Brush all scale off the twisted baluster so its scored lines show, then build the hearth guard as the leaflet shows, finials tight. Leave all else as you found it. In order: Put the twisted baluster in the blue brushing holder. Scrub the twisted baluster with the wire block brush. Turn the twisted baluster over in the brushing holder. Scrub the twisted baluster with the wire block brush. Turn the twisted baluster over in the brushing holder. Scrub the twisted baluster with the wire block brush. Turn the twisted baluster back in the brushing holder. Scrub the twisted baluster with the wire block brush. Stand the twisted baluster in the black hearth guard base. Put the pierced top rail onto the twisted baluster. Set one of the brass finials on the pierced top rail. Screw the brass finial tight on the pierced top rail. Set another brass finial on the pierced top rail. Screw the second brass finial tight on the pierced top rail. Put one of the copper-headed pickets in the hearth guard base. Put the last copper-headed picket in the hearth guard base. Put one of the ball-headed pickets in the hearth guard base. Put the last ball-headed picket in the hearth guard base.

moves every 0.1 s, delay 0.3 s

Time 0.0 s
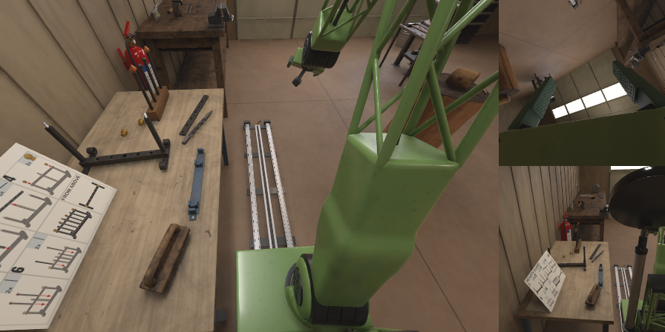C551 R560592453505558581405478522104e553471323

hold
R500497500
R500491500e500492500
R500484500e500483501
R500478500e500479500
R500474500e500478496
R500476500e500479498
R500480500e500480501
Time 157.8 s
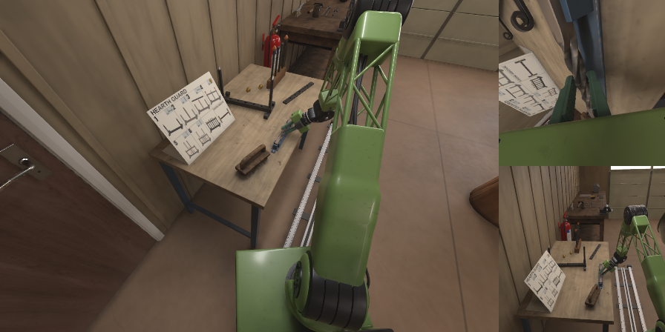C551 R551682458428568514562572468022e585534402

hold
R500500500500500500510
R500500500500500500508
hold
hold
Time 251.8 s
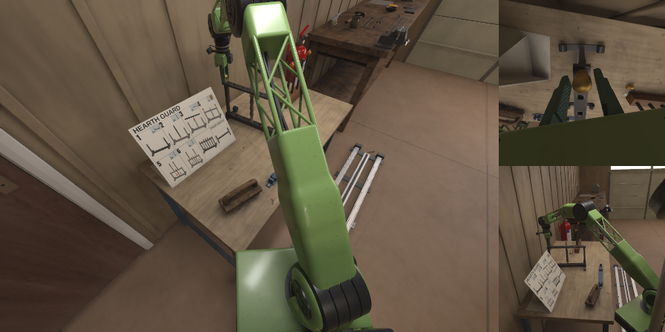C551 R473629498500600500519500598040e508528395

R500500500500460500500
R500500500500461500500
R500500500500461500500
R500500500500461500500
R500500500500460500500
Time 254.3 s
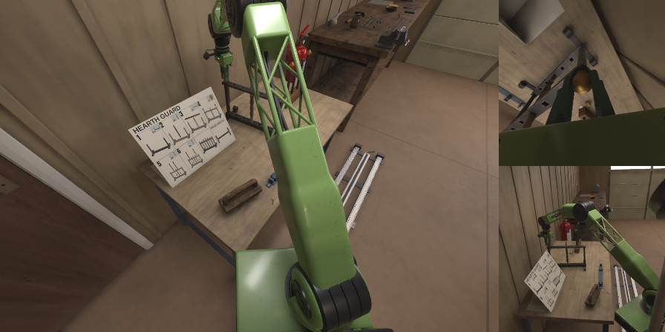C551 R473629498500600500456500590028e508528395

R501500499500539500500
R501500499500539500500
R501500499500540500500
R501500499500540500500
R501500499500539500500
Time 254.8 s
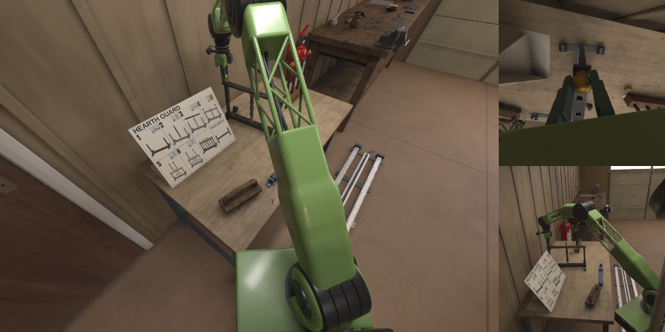C551 R473629498500600500530500595028e508528395

R501500499500539500500
R501500499500540500500
R501500499500540500500
R500500499500539500500
R500500499500539500500
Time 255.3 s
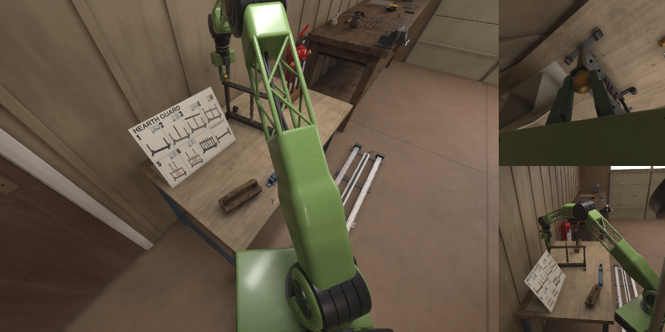C551 R473629498500600500588500547028e508528395

R500500499500540500500
R500500499500540500500
R500500499500539500500
R500500499500539500500
R500500499500540500500
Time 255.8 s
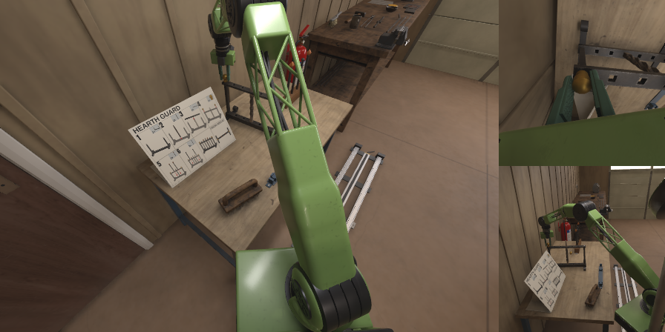C551 R473629498500600500596500473028e508528395

R500500499500540500500
R500500499500539500500
R500500499500539500500
R500500499500540500500
R500500499500540500500
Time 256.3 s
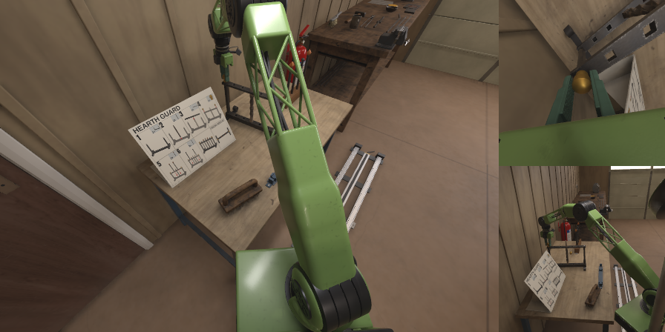C551 R473630498500600500550500414028e508528395

R500500499500539500500
R500500499500539500500
R500500499500539500500
R500500500500540500500
R500500500500540500500
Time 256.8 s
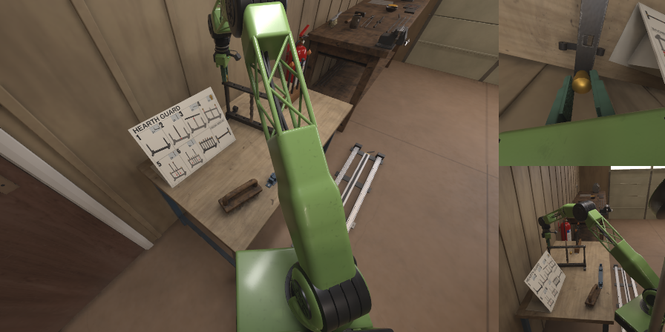C551 R474630498500600500484500401028e508528395

R500500500500539500500
R500500500500531500500
R500500500500516500500
hold
hold
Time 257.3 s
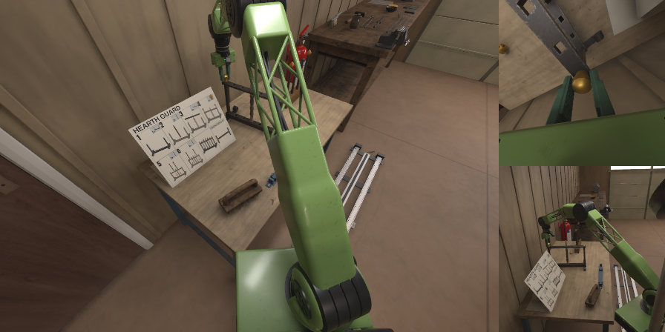C551 R473630498500600500420500440028e508528395

R500500500500500500512
hold
hold
hold
R500500500500498500500
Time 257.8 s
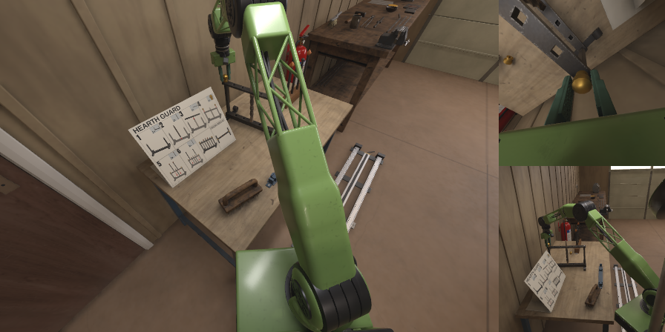C551 R473630498500600500412500452035e508528395

R500500500500484500500
R500500500500469500500
R500500500500462500500
R500500500500461500500
R500500500500461500500
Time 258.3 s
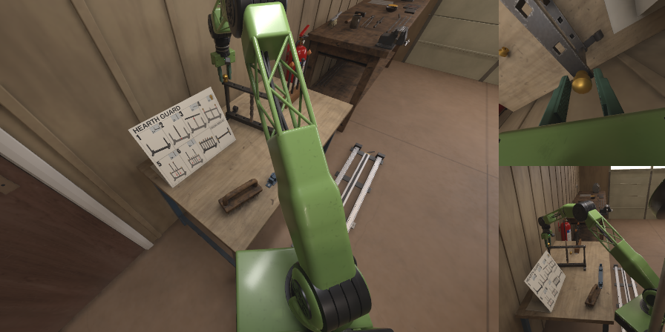C551 R473630498500600500418500443040e508528395

R500500500500460500500
R500499500500460500500
R500500500500461500500
R500500500500461500500
R500500500500460500500
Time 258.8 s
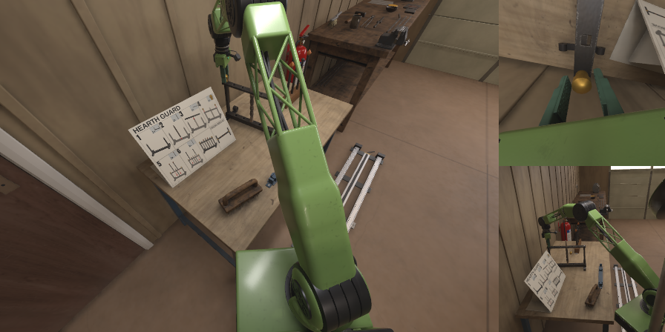C551 R473630498500600500487500401040e508528395

R500500500500460500500
R500500500499461500500
R500500500499461500500
R500500500500461500500
R500500500500461500500
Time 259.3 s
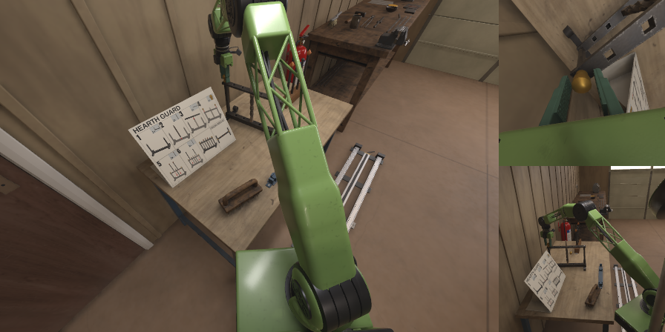C551 R473629498500600500553500415040e508528395

R500500500500460500500
R500500500500460500500
R500499500500461500500
R500500500500461500500
R500501500500461500500
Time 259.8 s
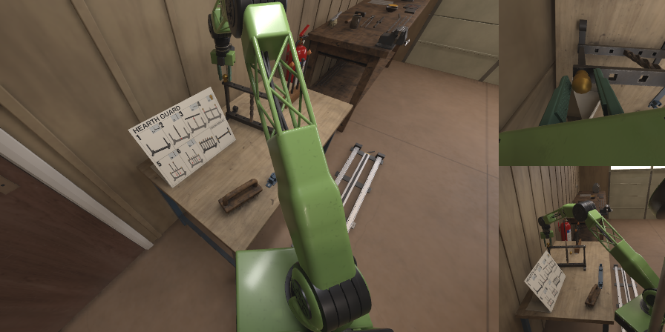C551 R473630498500600500597500476040e508528395

R500500500500460500500
R500500500500460500500
R500500500500461500500
R500500500500461500500
R500500500500461500500
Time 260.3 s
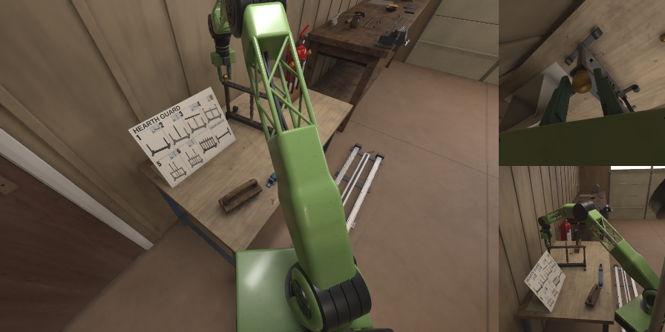C551 R473630498500600500582500557040e508528395

R500500500500461500500
R500500500500460500500
R500500500500460500500
R500499500500461500500
R500500500500461500500
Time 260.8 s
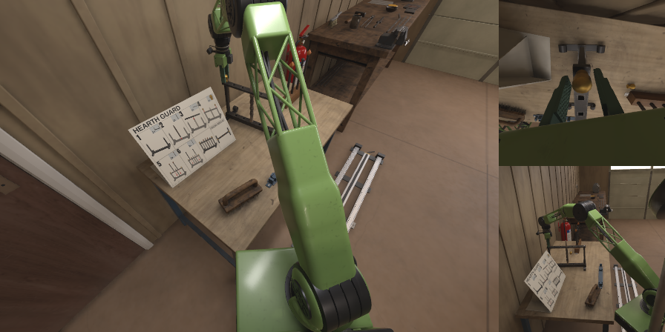C551 R473630498500600500521500598040e508528395

R500501500500460500500
R500500500500460500500
R500500500500461500500
R500500500500461500500
R500500500500461500500
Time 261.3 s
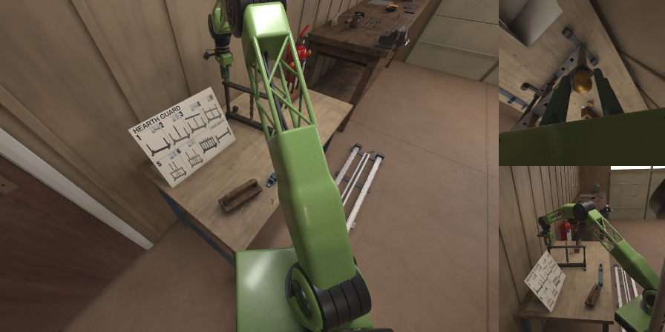C551 R473630498500600500446500584040e508528395

R500500500500461500500
R500500500500460500500
R500500500500464500460
R500500500500479500500
hold
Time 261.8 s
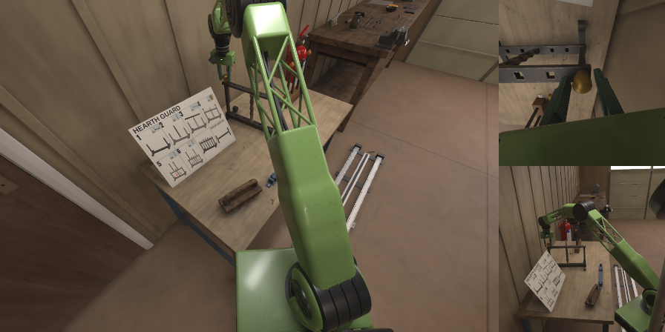C551 R473630498500600500405500532040e508528395

hold
hold
hold
R500500500500504500500
R500500500500519500500
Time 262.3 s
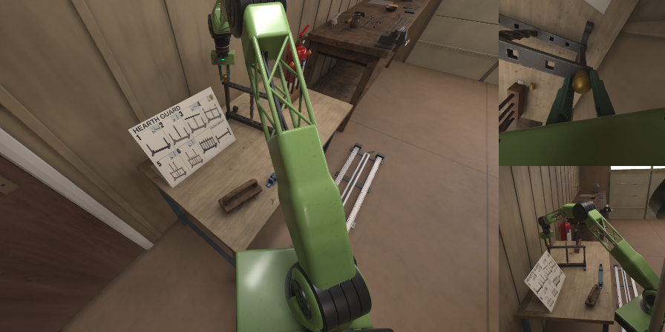C551 R473630498500600500400500498028e508528395

R500500500500533500500
R500500500500539500500
R500500500500540500500
R500500500500539500500
R500500500500539500500
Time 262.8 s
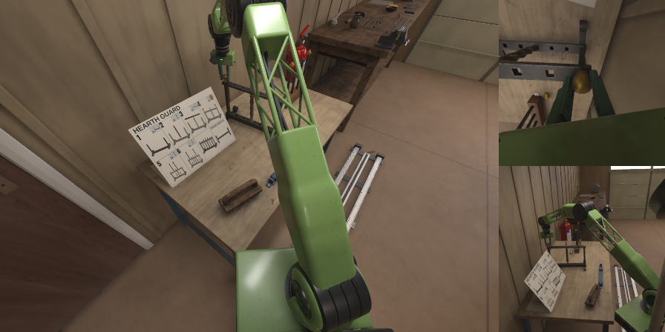C551 R473630498500600500405500532028e508528395

R500500500500540500500
R501500500500540500500
R501500500500539500500
R501500500500539500500
R500500499500540500500
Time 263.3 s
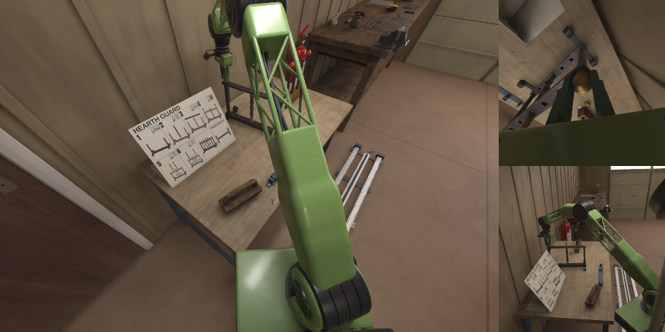C551 R473630498500600500455500589028e508528395

R500500499500540500500
R501500499500539500500
R501500499500539500500
R501500499500540500500
R501500499500540500500
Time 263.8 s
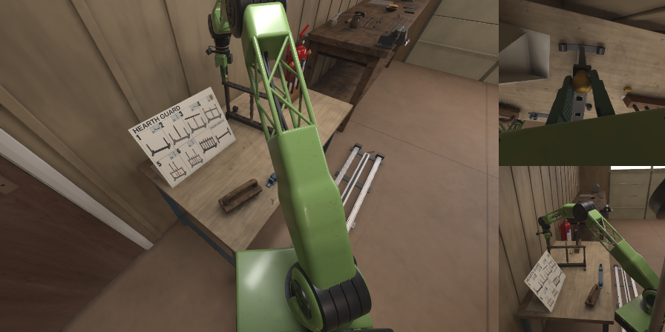C551 R473630498500600500529500596028e508528395

R501500499500539500500
R501500499500539500500
R500500499500539500500
R500500499500540500500
R500500499500540500500
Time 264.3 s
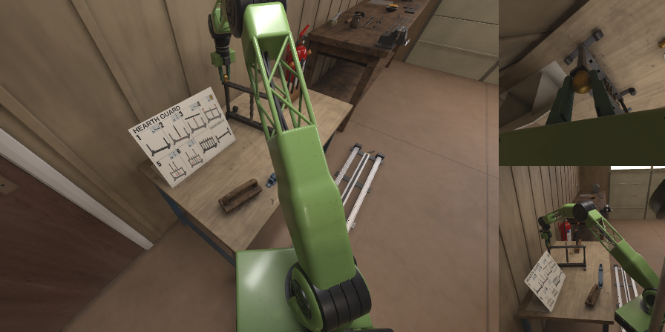C551 R473630498500600500583500555028e508528395

R501500499500539500500
R500500499500539500500
R500500499500540500500
R500500499500540500500
R500500499500539500500
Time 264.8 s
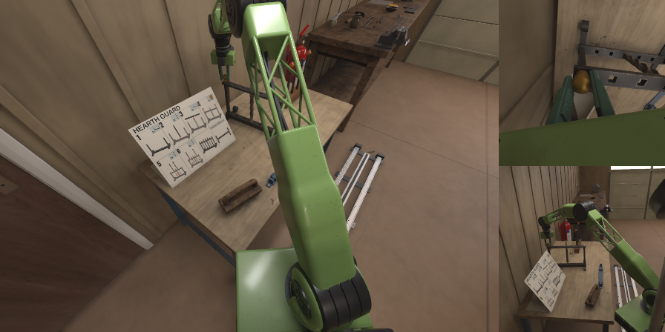C551 R473630498500600500597500475028e508528395

R500500499500539500500
R500500499500540500500
R500500499500540500500
R500500499500539500500
R500500499500539500500
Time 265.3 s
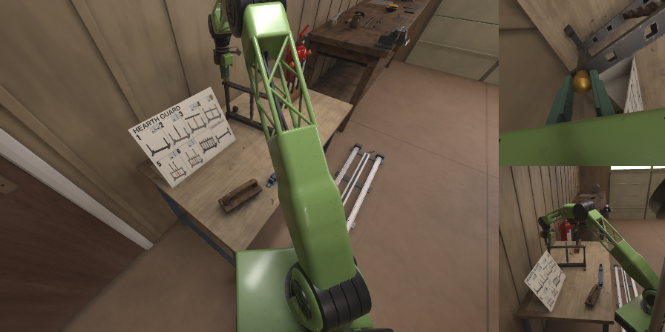C551 R473630498500600500552500415028e508528395

R500500499500539500500
R500500499500539500500
R500500499500540500500
R500500500500540500500
R500500500500539500500
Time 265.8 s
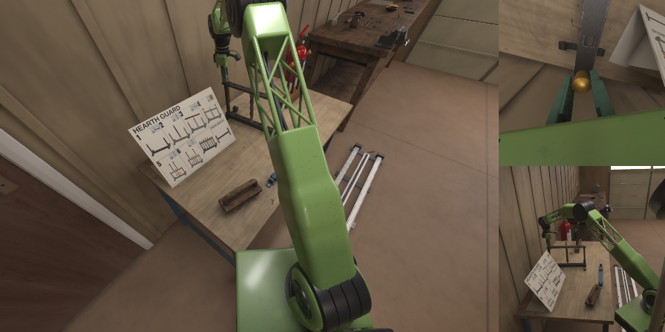C551 R473630498500600500479500402028e508528395

R500500500500539500500
R500500500500533500500
R500500500500518500500
hold
hold
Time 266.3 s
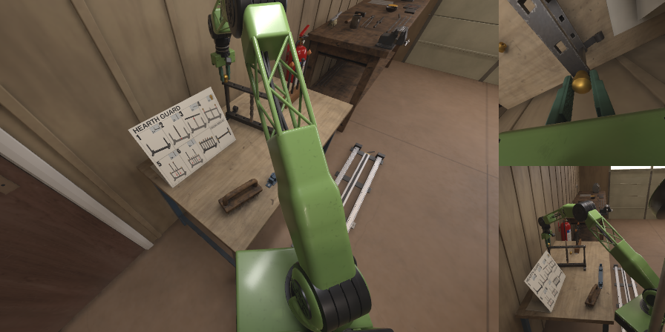C551 R473630498500600500421500438028e508528395

R500500500500500500512
hold
hold
hold
hold
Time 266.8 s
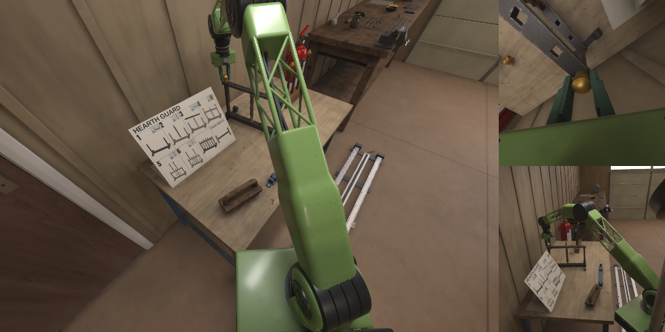C551 R473630498500600500412500452028e508528395

hold
R500500500500499500500
R500500500500486500500
R500500500500470500500
R500500500500462500500
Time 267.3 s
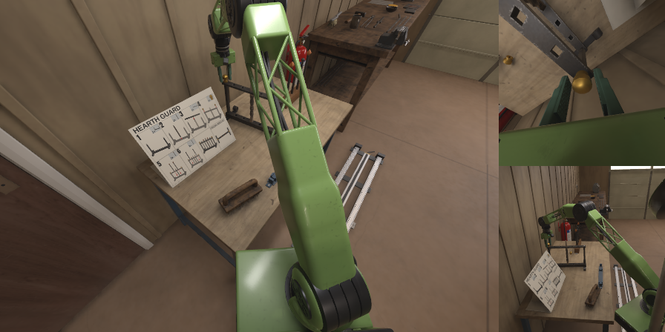C551 R473630498500600500413500451040e508528395

R500500500500460500500
R500500500500461500500
R500500500500461501500
R500500500500460501500
R500499500500461500500
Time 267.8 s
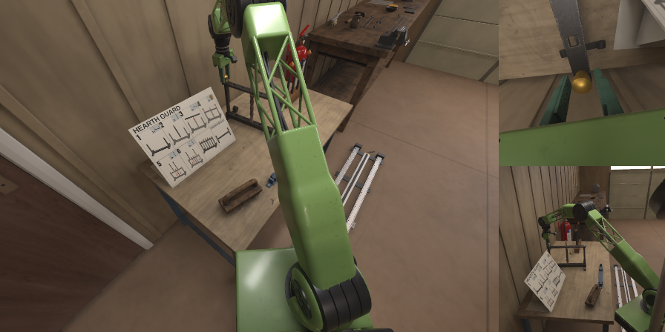C551 R473630498500600500456500410040e508528395

R500500500500461500500
R500500500500460500500
R500500500500460500500
R500500499500461500500
R500500500500461500500
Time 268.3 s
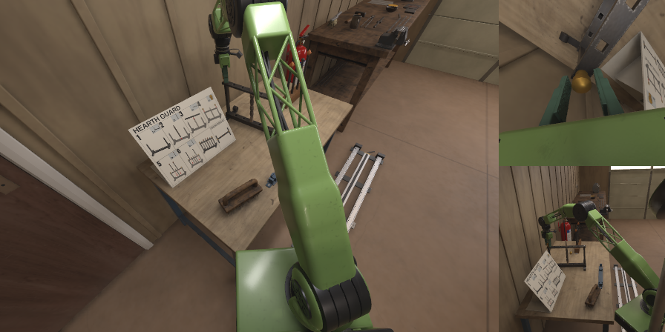C551 R473630498500600500531500405040e508528395

R500500500500461500500
R500500500500461500500
R500500500500460500500
R500500500500460500500
R500500500500461500500
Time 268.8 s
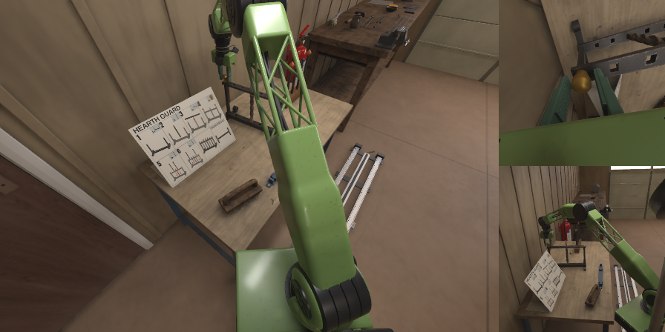C551 R473630498500600500584500446040e508528395

R500500500500461500500
R500500500500461500500
R500500500500461500500
R500500500500460500500
R500500500500460500500
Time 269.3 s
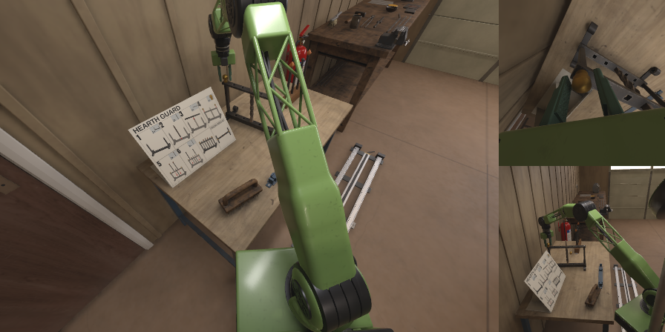C551 R473630498500600500596500527040e508528395

R500500500500461500500
R500500500500461500500
R500500500500461500500
R500500500500460500500
R500500500501460500500
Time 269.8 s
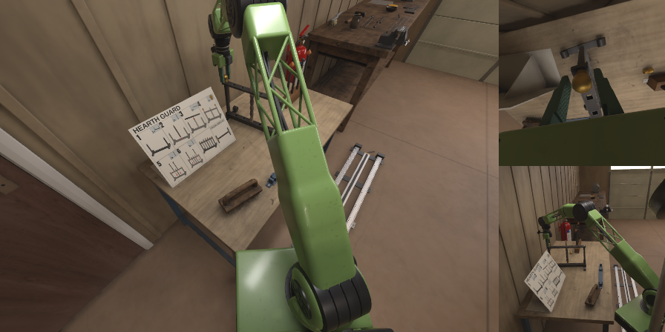C551 R473630498500600499557500582040e508528395

R500500500501461500500
R500499500500461500500
R500500500499461500500
R500501500500461500500
R500500500500460500500
